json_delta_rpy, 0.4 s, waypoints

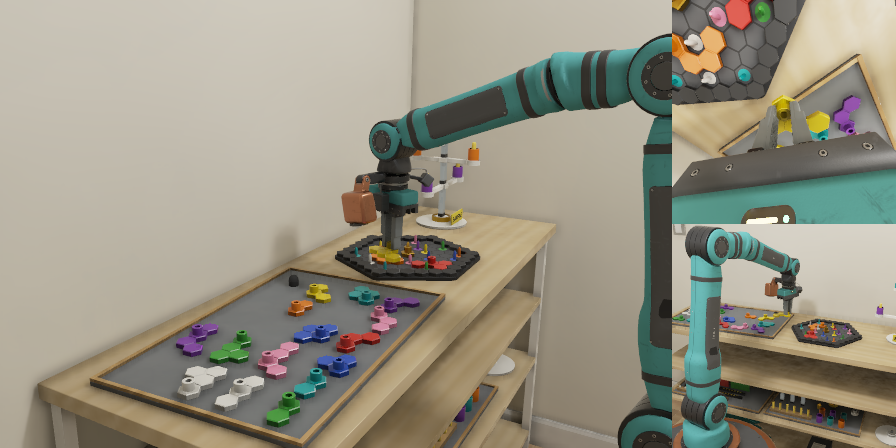R 573 -305 99, 0 1 -100, -76 65 0, 18. Camera 433 1058 511, 18 -95 -26, -98 -19 0

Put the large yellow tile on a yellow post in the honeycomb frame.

{"arm": {"position": {"x": -20.4, "y": -73.9, "z": -0.3}, "rotation": {"roll": -0.2, "pitch": 0.1, "yaw": 26.8}, "grip": 0.00}}
